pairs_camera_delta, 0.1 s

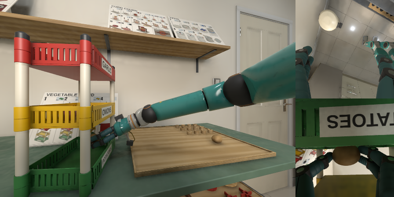R -204 156 435, -91 41 -5, 6 2 -100, 48, tips 0 -31 145, 12 34 146, -12 34 146. L -496 -27 -295, 0 100 0, 81 0 59, 126, tips 0 75 145, 12 -74 147, -12 -74 147. Base. Head -36 0. Camera 1089, 0 -100 0

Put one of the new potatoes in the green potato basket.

R: position x=-13 y=+12 z=+3 rotation rx=+0.5 ry=+0.0 rz=-4.0 grip=-15 thumb thumb_x=+0 thumb_y=+28 thumb_z=-10 index index_x=+0 index_y=-21 index_z=-5 middle middle_x=+0 middle_y=-25 middle_z=-6 | L: position x=+0 y=+0 z=+0 rotation rx=+0.1 ry=+0.0 rz=+0.0
